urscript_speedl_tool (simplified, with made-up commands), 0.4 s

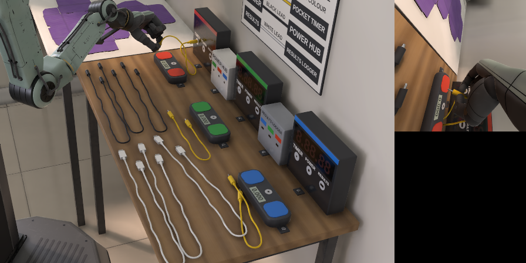R -86 841 1694, 72 69 -5, 14 -8 99, 0, tips 23 43 128, 25 66 131, 8 54 76, -13 52 67. Base. Camera 1702, 2 57 82, 100 -4 0

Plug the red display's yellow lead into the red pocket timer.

speedl(in_tool([-0.088, -0.013, 0.060, -0.31, -0.72, -0.36]), a=5)
rq_move(254)
set_thumb([0.000, 0.000, 0.000])
set_index([0.000, 0.000, 0.000])
set_middle([0.000, 0.000, 0.000])
set_ring([0.000, 0.000, 0.000])
set_base([0.000, 0.000, 0.000])
